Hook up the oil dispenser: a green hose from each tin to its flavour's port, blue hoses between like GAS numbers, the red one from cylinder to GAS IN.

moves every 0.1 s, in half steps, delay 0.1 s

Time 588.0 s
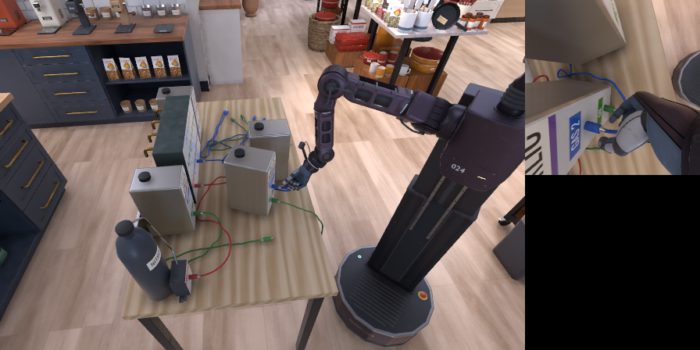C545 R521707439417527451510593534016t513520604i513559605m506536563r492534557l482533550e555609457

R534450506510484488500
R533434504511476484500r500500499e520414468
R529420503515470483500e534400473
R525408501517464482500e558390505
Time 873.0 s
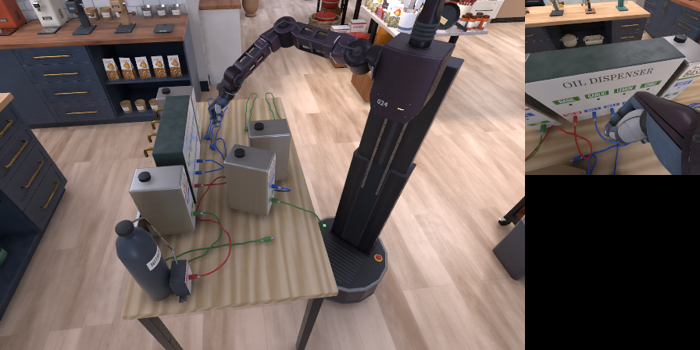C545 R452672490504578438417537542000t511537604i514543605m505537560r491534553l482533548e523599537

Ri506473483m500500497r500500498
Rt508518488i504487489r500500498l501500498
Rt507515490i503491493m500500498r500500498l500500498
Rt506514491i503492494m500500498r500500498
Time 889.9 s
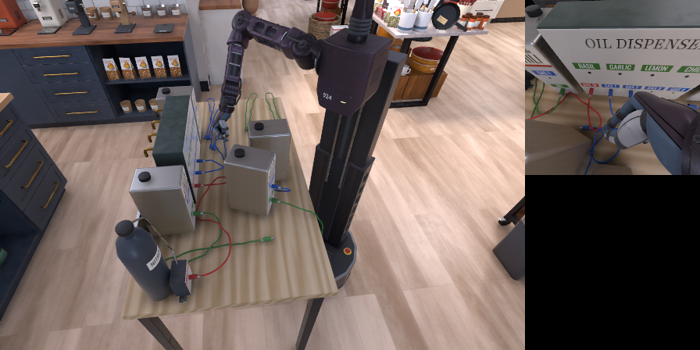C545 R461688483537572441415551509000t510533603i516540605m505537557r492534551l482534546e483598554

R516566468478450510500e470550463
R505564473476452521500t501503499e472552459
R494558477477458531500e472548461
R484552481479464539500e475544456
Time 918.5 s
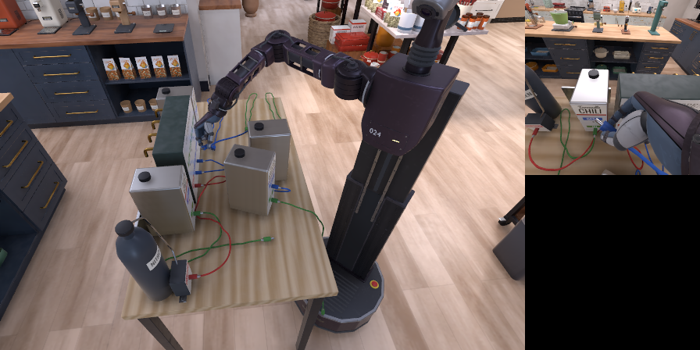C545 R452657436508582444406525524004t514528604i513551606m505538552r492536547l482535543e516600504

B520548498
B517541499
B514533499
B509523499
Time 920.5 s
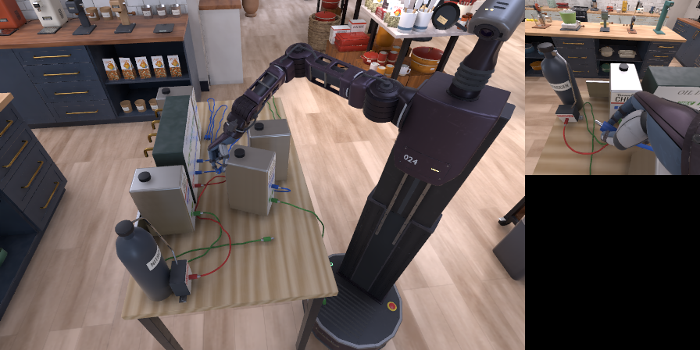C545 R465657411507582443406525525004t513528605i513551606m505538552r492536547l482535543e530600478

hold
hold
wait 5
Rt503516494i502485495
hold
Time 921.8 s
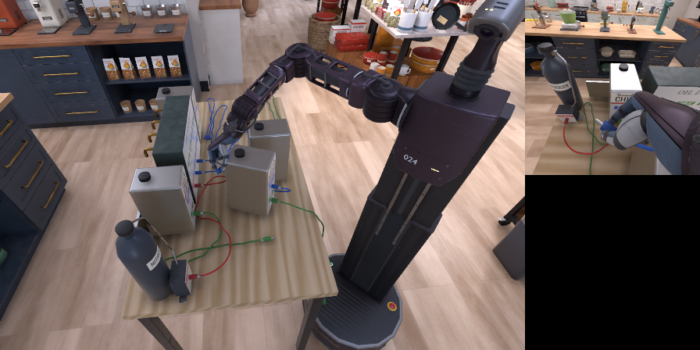C545 R465657411507582443406525525003t514529604i513552606m505538552r492536547l482535543e530600478

hold
hold
hold
Rt502514495i503483494
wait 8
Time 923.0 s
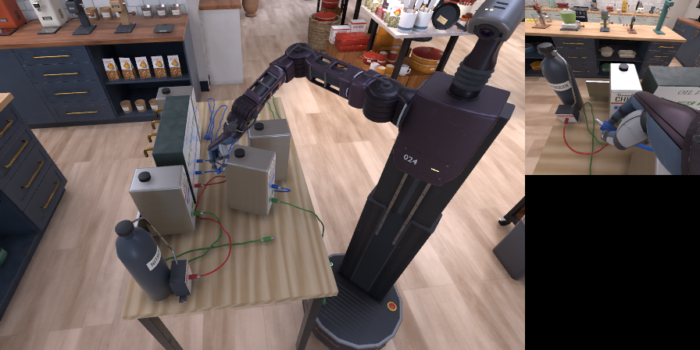C545 R465657411507582443406525525003t514529604i513552606m505538552r492536547l482535543e530600478

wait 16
Rt501513496
hold
hold
hold
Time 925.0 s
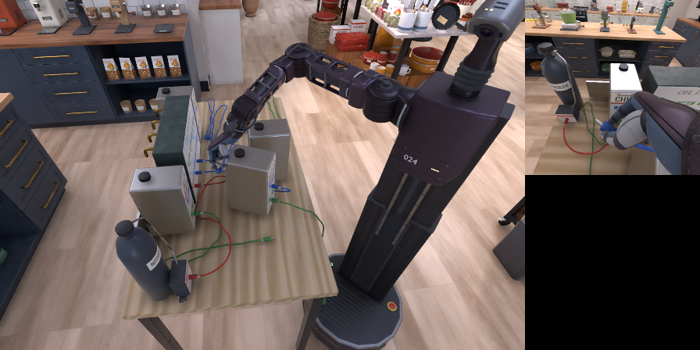C545 R465657411507582443406525525004t513528605i513552606m505538552r492536547l482535543e530600478

Rt503515494
hold
hold
hold
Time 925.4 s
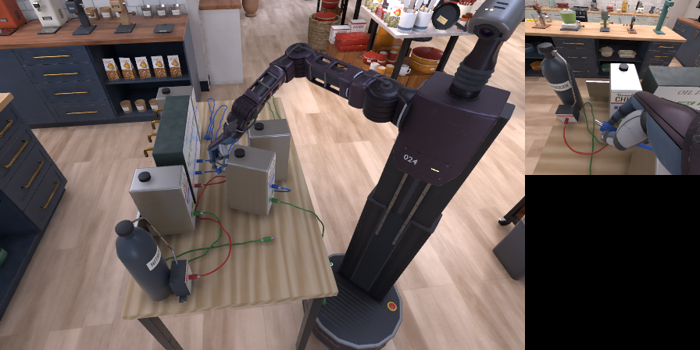C545 R465657411507582443406525525004t514529604i513551606m505538552r492536547l482535543e530600478

hold
hold
hold
hold
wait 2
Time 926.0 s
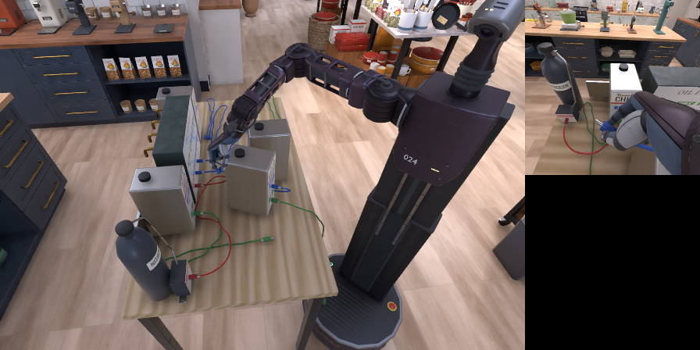C545 R465657411507582443406525525003t514529604i513551606m505538552r492536547l482535543e530600478

hold
hold
hold
hold
hold
hold
hold
hold
hold
hold
hold
Rt502514495
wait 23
B500496501
B500485505
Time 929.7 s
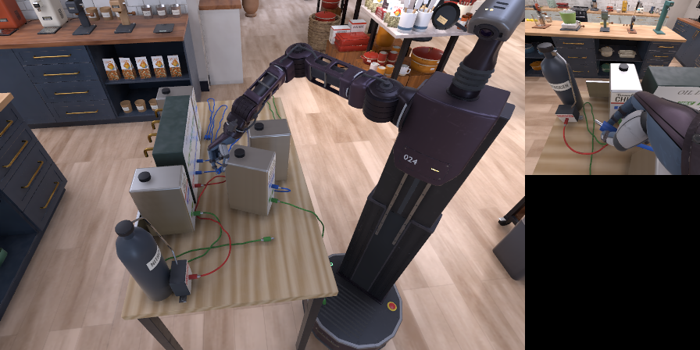C545 R465657411507582444406525525003t514529604i513551606m505538552r492536547l482535543e530600478

B499473509
B499466511
B499467511
B500476508
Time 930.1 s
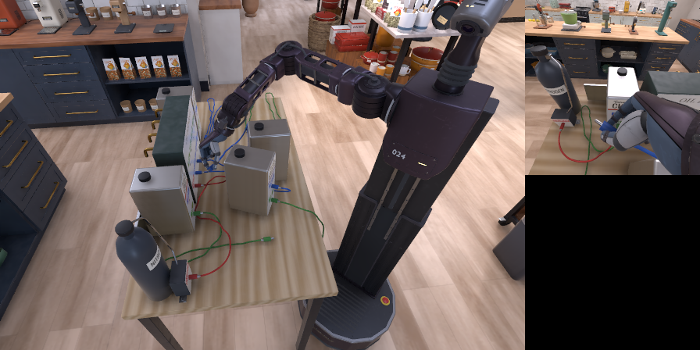C545 R456657414509582444406525522004t514529604i513551606m505538552r492536547l482535543e521600482

B500488504
hold
hold
hold
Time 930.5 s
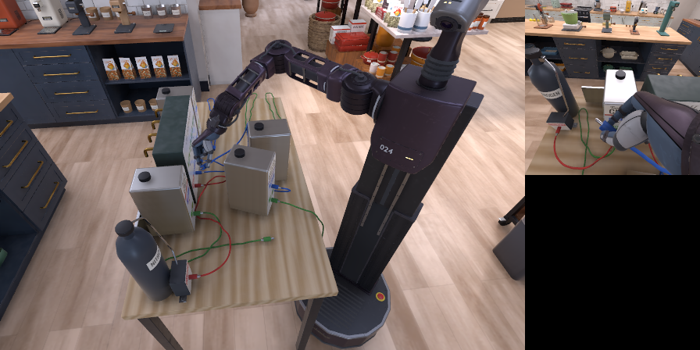C545 R453657415509582444406525521004t514529604i513551606m505538552r492536547l482535543e515600485

hold
hold
hold
hold
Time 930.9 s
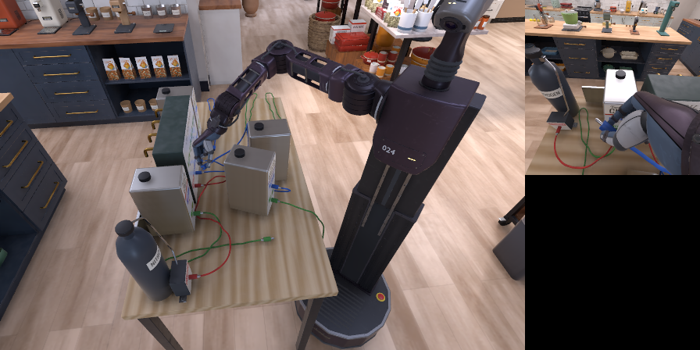C545 R453658416509582444406525521004t514529604i513551606m505538552r492536547l482535543e515600485

Rt500514496
hold
hold
hold
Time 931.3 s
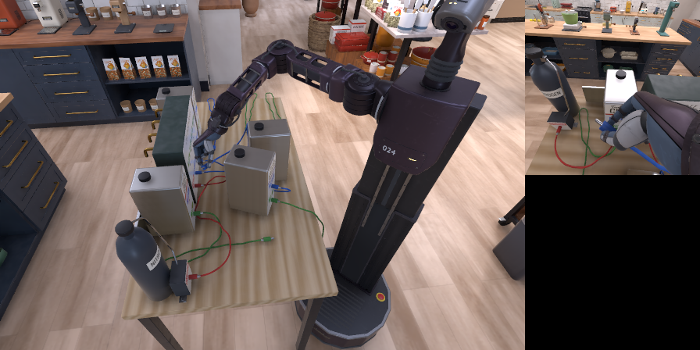C545 R453657415509582444406525521004t514528605i513551606m505538552r492536547l482535543e515600485

hold
hold
hold
hold
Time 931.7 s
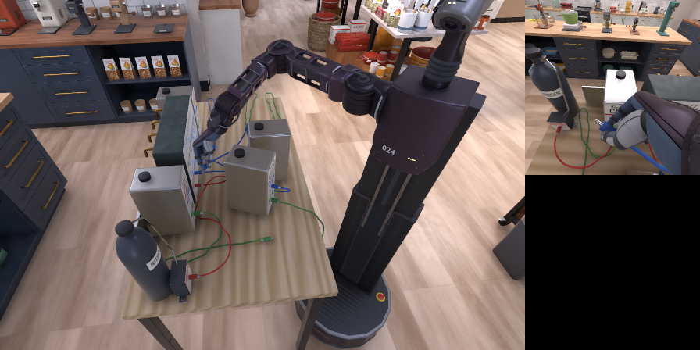C545 R453657415509582444406525521004t513528605i513551606m505538552r492536547l482535543e515600485

hold
hold
hold
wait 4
Rt503515495
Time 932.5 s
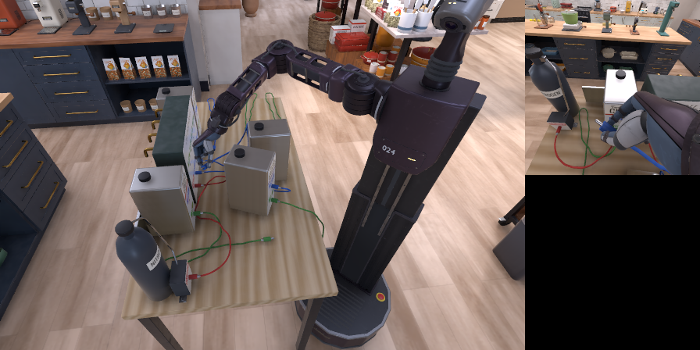C545 R453657415509582444406525521004t513528605i513551606m505538552r492536547l482535543e515600485

hold
hold
hold
hold
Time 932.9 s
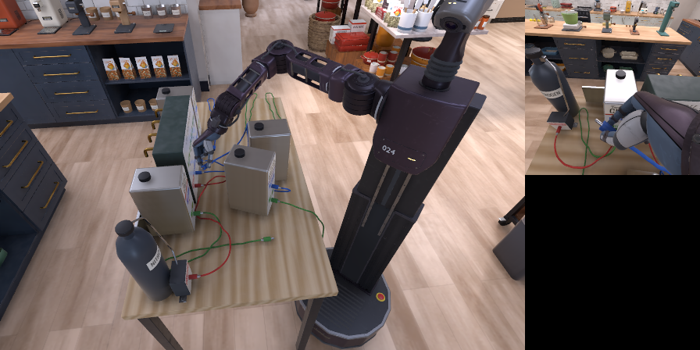C545 R453657415509582444406525521004t514528605i513551606m505538552r492536547l482535543e515600485

hold
R494502499501500504500
R482506499500502508500
R462512503499504516500
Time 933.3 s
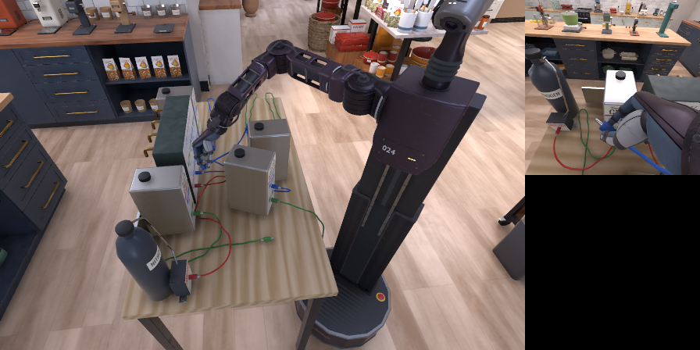C545 R452658415508582444405524521004t514528605i513551606m505538552r492536547l482535543e515600485

R448518504498504523500
R438522506497504525500t501517494i503483494
R434522507497506527500t501520492i504480492
R438522508497506525500t501522491i504477490
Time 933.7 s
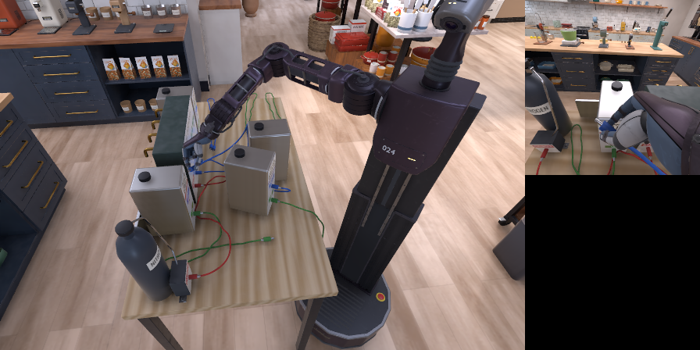C545 R440661417494581442403510524004t514528605i513551606m505538552r492536547l482535543e512601482

R444524507498504521500t502525489i505474488
R454522505499504515500t503527487i506472485
R462522503500502508500t503529485i505471483
R470520502499502504500t503525488i505474486
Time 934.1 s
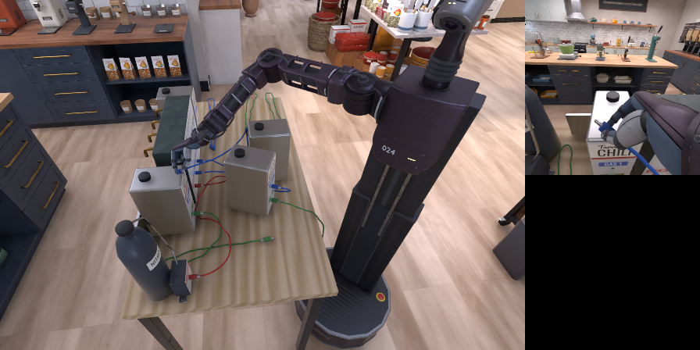C545 R429666418483579441404498526000t514530604i513549605m505538552r492536547l482535543e508604477

R474522503t502523490i505477489
R480520502t501520491i503480491
R488520500t500518493i503483493
R496518501t499515494i503486494
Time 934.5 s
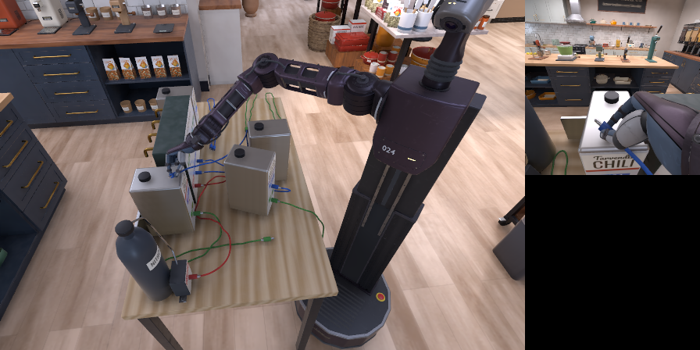C545 R424671419482579441404498527001t516530604i514549605m505538552r492536547l482535543e504606472

R500516500t498513495i502487495
R502512500i502487495
R502510498t497517493i502483493
Rt498520492i502480492
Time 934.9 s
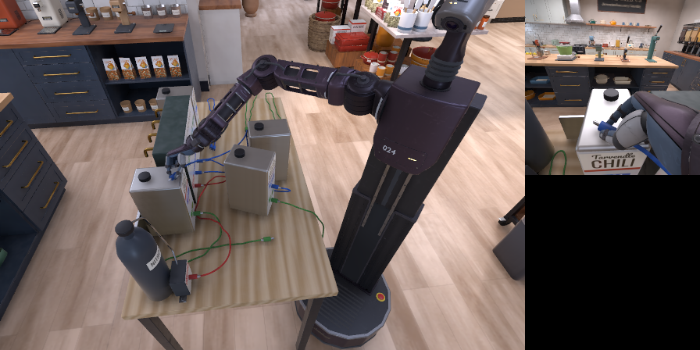C545 R423673419481578441404497527002t516529604i514549605m505538552r492536547l482535543e503607470

R500510498502500500500t499523491i503478490
R500510498t499525488i503475487
Rt500528486i504472485
Rt500530485i505471484
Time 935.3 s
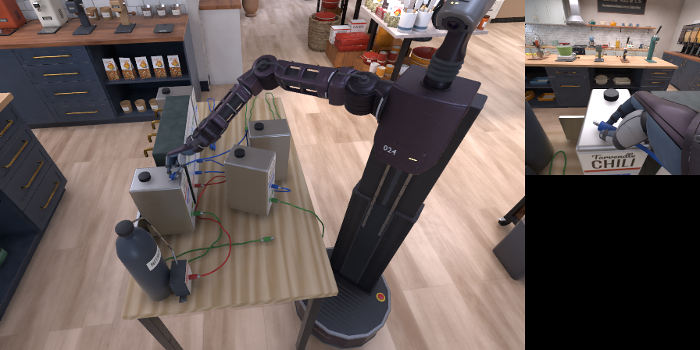C545 R423673419481578441404497527002t516529604i514549605m505538552r492536547l482535543e503607470

Rt500529485
R502508498
R506500499502500498500
R514494499499502494500
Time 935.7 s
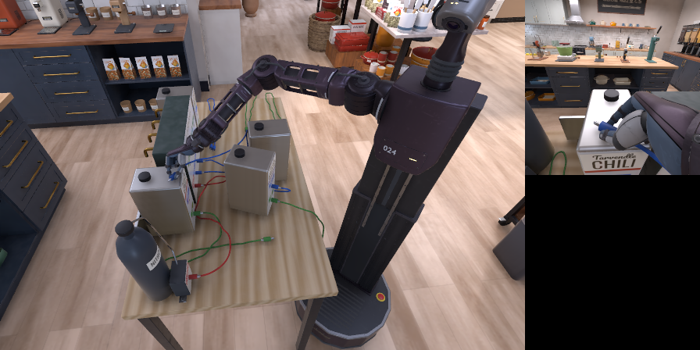C545 R423673419481578441404497527003t516528604i513550605m505538552r492536547l482535543e503607470

R528486499498504492500
R546484497496508491500
R560486497495512487500t499523490i505477489
R564500494495518483500t499524489i505475488
